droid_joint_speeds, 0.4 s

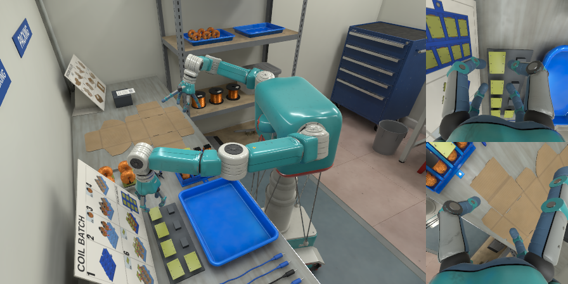R joints 89 61 -51 109 -94 95 -39, 502 -195 1007, 36 10 -93, 27 -96 0, 75, tips 0 -44 123, 96 0 108, 0 44 123, -96 0 108. L joints 94 37 -76 36 -85 92 -99, 646 284 879, -1 -1 -100, -45 -89 1, 52, tips 0 32 123, 33 0 123, 0 -33 123, -33 0 123. Torso joints 323. Base. Camera 510 957 1604, -11 -81 -58, -99 15 -2

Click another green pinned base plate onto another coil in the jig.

[0.00, 0.00, 0.00, 0.00, 0.00, 0.00, 0.00, 0.40, 0.000, 0.000, 0.000, 0.000, 0.000, 0.000, 0.000, 0.000, 0.000, 0.000, 0.000, 0.000, -0.04, 0.00, 0.00, 0.02, -0.01, -0.04, 0.01, 0.55, 0.000, 0.008, 0.000, 0.008, 0.000, 0.000, 0.000, -0.011, 0.000, -0.011, 0.000, 0.000, 0.000, 0.000, 0.000, 0.000]
